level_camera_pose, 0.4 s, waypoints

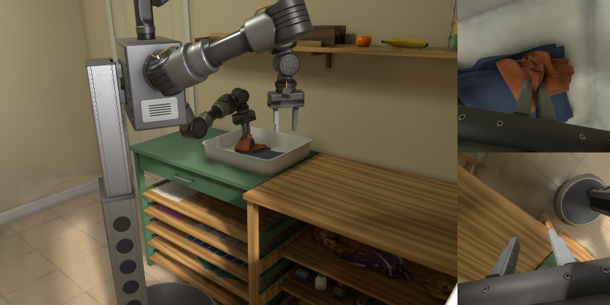R 173 372 1259, 0 100 0, -99 0 -12, 48. L 72 604 1937, 15 99 5, 94 -16 30, 8. Base. Camera 704, -1 34 94, 100 4 0
R543593565500600500401500488048 L518651734515599505594484530008 B500500500

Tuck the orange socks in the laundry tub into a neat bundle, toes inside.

L522652736510599503595490529005
